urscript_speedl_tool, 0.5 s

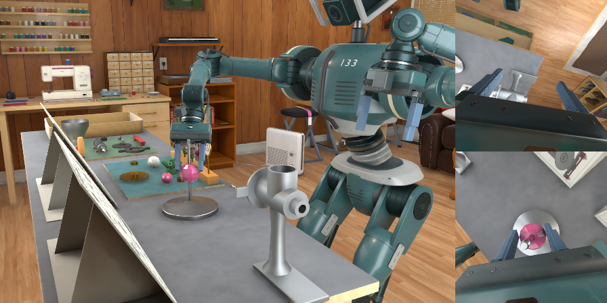R -106 337 1155, -4 88 -47, -100 0 8, 53. L 319 178 879, -17 98 -10, 51 0 -86, 110. Base. Camera 467, 0 25 97, 100 0 0

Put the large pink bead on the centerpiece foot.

speedl(in_tool([-0.013, 0.000, 0.021, 0.00, 0.01, 0.00]), a=5) # right
rq_move(153) # right
speedl(in_tool([0.000, 0.000, 0.000, 0.00, 0.00, 0.00]), a=5) # left
rq_move(0) # left
set_base([0.000, 0.000, 0.000])
